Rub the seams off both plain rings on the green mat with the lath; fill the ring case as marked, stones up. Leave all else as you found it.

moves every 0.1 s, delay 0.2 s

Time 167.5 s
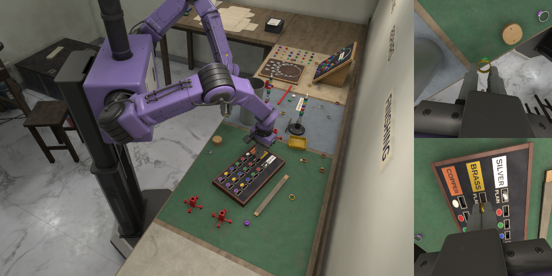C545 R554714444500600500573500432006e506601407 L521698493500600500405500468019e487581539

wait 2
R500501500
R500504500500501500500
R500507499
R500512499
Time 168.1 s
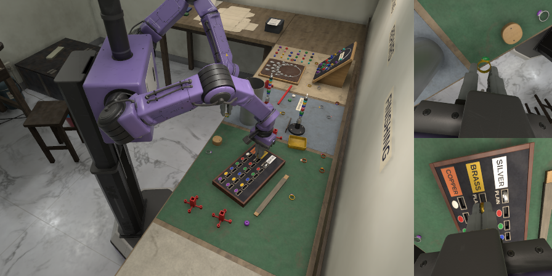C545 R554714444500600500573500432006e506601407 L521698494500600500405500468019e487581539

R500515500
R500517500e504513501
R500516500e504513501
R500511500e503509500
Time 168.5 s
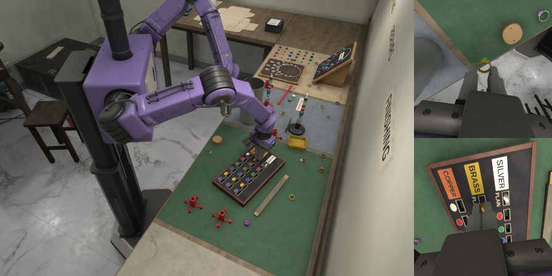C545 R554717444500600500573500431006e507603408 L521698494500600500405500468019e487581539

R500509500e502507501
R501507500e501504501
Re501502500 L501500500
hold
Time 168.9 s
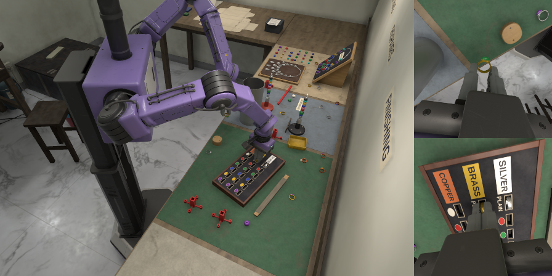C545 R554721444500600500573500431006e508607408 L520698494501600500405501468019e487581539

hold
hold
hold
R500500500500500500515 L500500499499500500500
